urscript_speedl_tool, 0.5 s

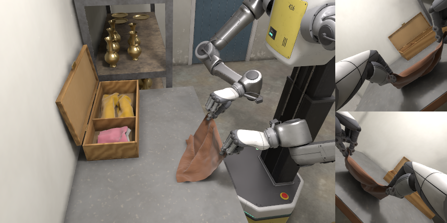R 171 625 762, -48 85 -21, -78 -53 -34, 0, tips 17 42 135, 18 56 136, 7 48 68, -11 47 60. L 195 626 568, -53 85 1, 85 53 -1, 0, tips 17 -44 135, 18 -57 136, 7 -48 68, -11 -47 60. Base. Camera 742, 0 61 79, 100 0 0

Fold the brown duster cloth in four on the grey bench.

speedl(in_tool([-0.024, 0.130, -0.046, 0.06, -0.01, 0.02]), a=5) # right
rq_move(255) # right
set_thumb([0.000, 0.001, -0.002]) # right
set_index([0.000, 0.000, 0.000]) # right
set_middle([0.000, 0.000, 0.000]) # right
set_ring([0.000, 0.000, 0.000]) # right
speedl(in_tool([-0.013, -0.128, -0.045, -0.06, 0.00, 0.00]), a=5) # left
rq_move(255) # left
set_thumb([0.000, 0.000, 0.000]) # left
set_index([0.000, 0.000, 0.000]) # left
set_middle([0.000, 0.000, 0.000]) # left
set_ring([0.000, 0.000, 0.000]) # left
set_base([0.000, 0.000, 0.000])
